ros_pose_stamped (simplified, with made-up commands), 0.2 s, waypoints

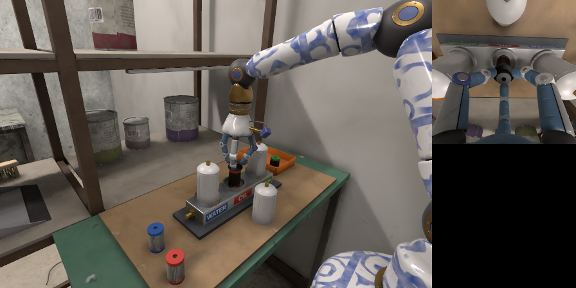R 530 -41 150, 0 1 -100, 50 86 1, 31, tips 0 -23 146, 20 12 146, -20 12 146. Base. Camera 151 445 460, 64 -67 -38, -72 -70 3
pose: {position: {x: 0.5299, y: -0.0406, z: 0.1499}, orientation: {x: -0.261, y: -0.965, z: -0.006, w: 0.002}}
gripper: {position: 0.0307}
thumb: {thumb_x: 0.0000, thumb_y: -0.0233, thumb_z: 0.1459}
index: {index_x: 0.0199, index_y: 0.0125, index_z: 0.1457}
middle: {middle_x: -0.0199, middle_y: 0.0120, middle_z: 0.1463}
base: {forward: 0.0000, left: 0.0000, turn_left: 0.000}

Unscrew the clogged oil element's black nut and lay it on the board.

pose: {position: {x: 0.5299, y: -0.0408, z: 0.1506}, orientation: {x: -0.484, y: -0.875, z: -0.006, w: 0.001}}
gripper: {position: 0.0323}
thumb: {thumb_x: 0.0000, thumb_y: -0.0246, thumb_z: 0.1467}
index: {index_x: 0.0208, index_y: 0.0120, index_z: 0.1464}
middle: {middle_x: -0.0201, middle_y: 0.0121, middle_z: 0.1463}
base: {forward: 0.0001, left: 0.0000, turn_left: 0.000}
